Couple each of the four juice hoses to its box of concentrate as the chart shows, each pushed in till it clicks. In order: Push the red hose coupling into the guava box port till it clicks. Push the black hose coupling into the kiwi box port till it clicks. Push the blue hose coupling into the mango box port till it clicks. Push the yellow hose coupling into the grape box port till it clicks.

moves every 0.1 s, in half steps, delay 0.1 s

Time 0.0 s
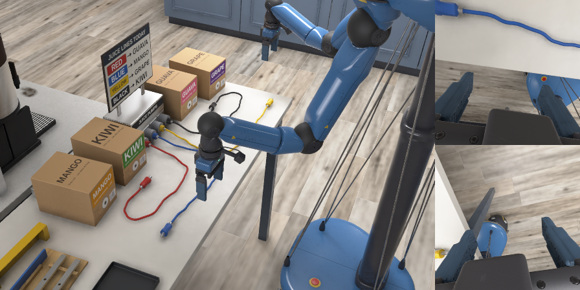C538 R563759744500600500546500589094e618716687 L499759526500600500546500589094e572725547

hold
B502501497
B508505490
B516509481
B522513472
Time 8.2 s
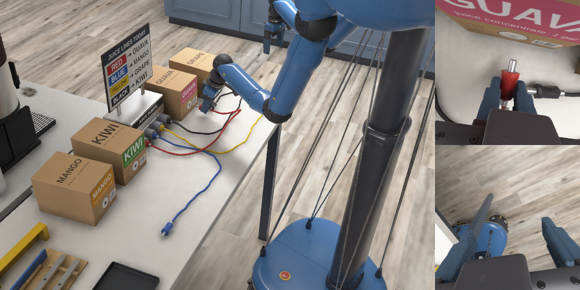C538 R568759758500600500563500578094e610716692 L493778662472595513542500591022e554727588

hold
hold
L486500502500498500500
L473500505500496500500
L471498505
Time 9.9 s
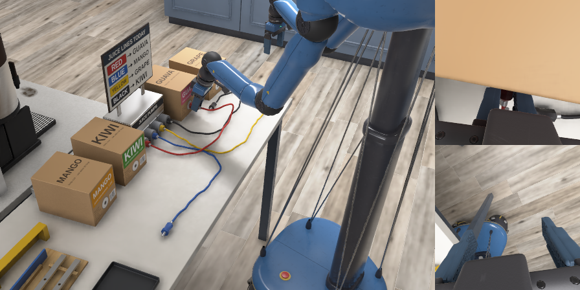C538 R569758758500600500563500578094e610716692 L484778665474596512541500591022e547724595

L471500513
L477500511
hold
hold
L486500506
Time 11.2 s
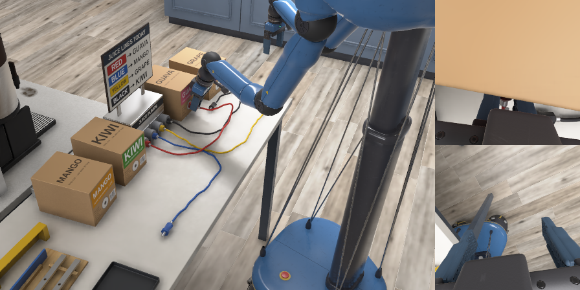C538 R568759758500600500563500578094e610716692 L483778666472595513541500591022e547724595

L504500497500498500540
L504500497500500500540
L504500497500500500540
L504498497498500499540
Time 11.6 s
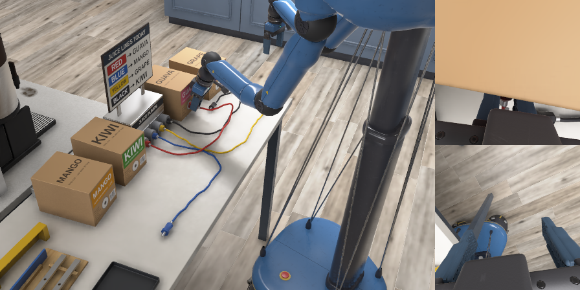C538 R568759758500600500563500578094e610716692 L483778665472595512540500592027e548724595

L500498500500500500536
hold
L500500500
hold
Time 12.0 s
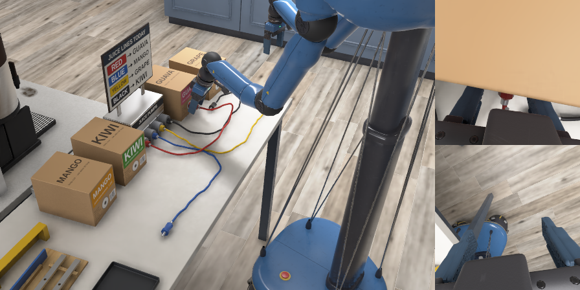C538 R568759758500600500563500578094e610716692 L483778665472595512540500592062e548724594

hold
L501498498
L506486496
L512474495500498500500
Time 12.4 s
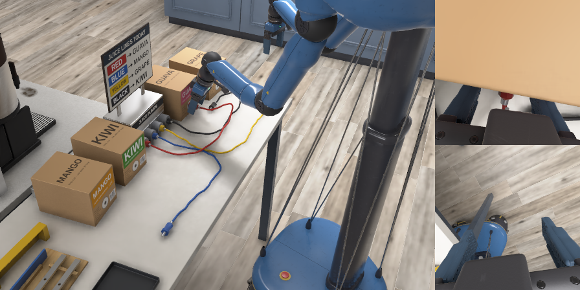C538 R568759758500600500563500578094e610716692 L483778665473595512540500592071e548724594

L518466495500486500500
L526462497500472500500
L530464502499458502500
L533472510499450502500
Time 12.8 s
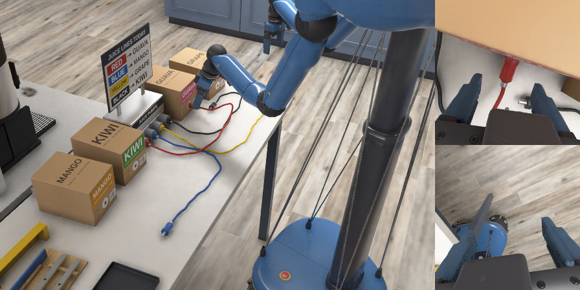C538 R568759758500600500563500578094e610716692 L488770664471595508526500597071e550725594

L536484518500446500500
L536492522500444500500
L537498525500444500500
L537502525500446500500
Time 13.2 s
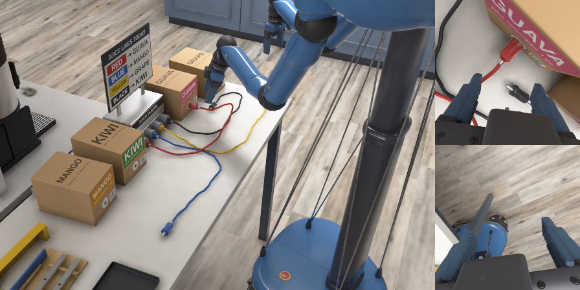C538 R568759758500600500563500578094e610716692 L496767668469595495484500599071e551722600

L536508522499446502500
L535512520499446502500
L530516517500446500500
L525518512500448500500
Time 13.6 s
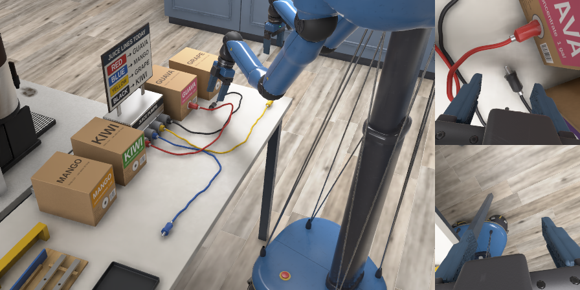C538 R568759758500600500563500578094e610716692 L503769673473595482445500584071e551718609

L518516509500456500500
L511512505500468500500
L506506501500482500500
hold
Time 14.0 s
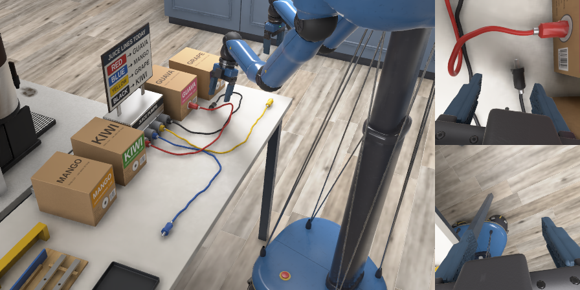C538 R568759758500600500563500578094e610716692 L507773675479594474423500564071e549714616

hold
hold
L487520503502510501505
L476540504502518501500
L483546503500512500500
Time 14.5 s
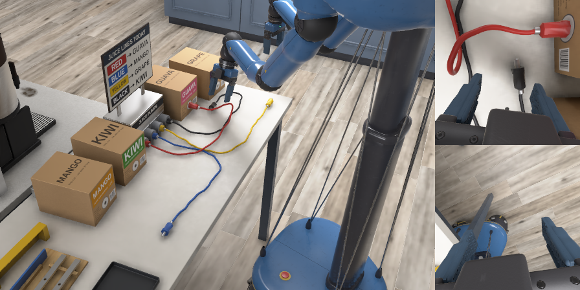C538 R568759758500600500563500578094e610716692 L506774675478595476424500565071e549713616

L495542502
L500532500
L502520501
L502510501
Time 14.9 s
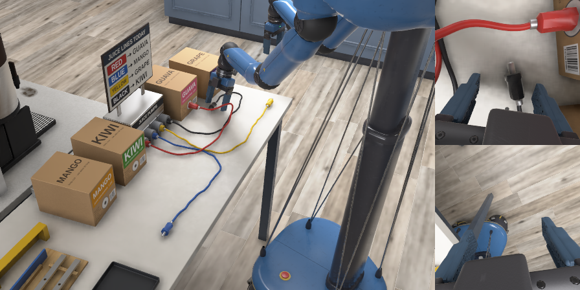C538 R568759758500600500563500578094e610716692 L504784676477594476428500569076e548712617

hold
hold
L500500500500502500460
L500500500500502500460
L501500498500500500460
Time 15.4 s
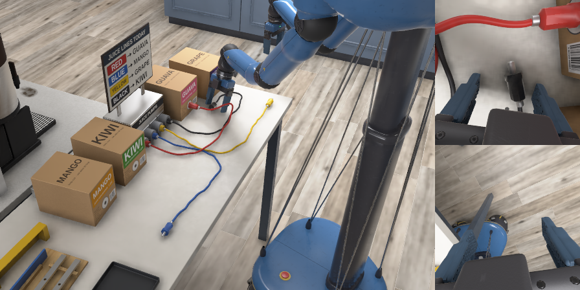C538 R568759758500600500563500578094e610716692 L504785676477595477428500570076e548712618

hold
L500498500500500500460
L500498500500500500460
L500498500500500500490
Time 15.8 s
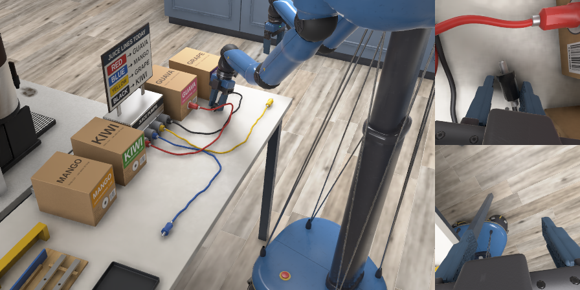C538 R568759758500600500563500578094e610716692 L504785676477594477428500570036e548712617

L500500500500500500490
L500500500500500500490
L500500500500500500490
L500500500500500500474
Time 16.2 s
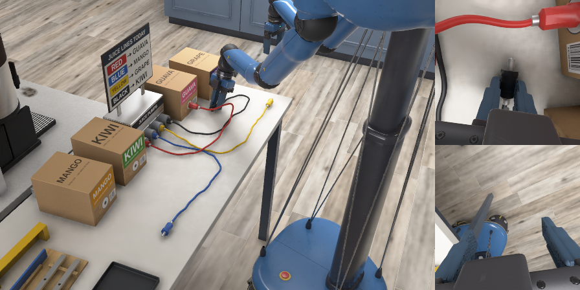C538 R568759758500600500563500578094e610716692 L504785676477594477428500570026e548712618

hold
L501496498
L501480498
L499462497500502500500
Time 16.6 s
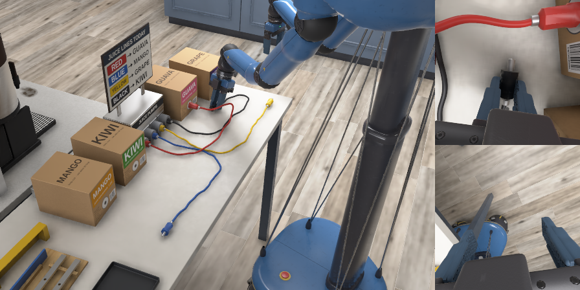C538 R568759758500600500563500578094e610716692 L504785676477594477428500570022e548712617

L495448488500508500500
L488442474500514500500
L477444451500522500500
L468452430498528499500
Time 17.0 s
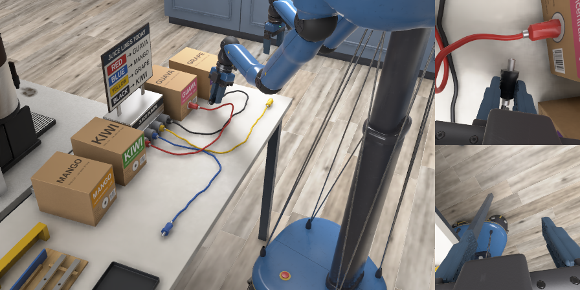C538 R568759758500600500563500578094e610716692 L503774673476595479433499574022e549716612

L459464412498528499500
L452476398498528499500
L450484393498530499500
L450488393499530502500
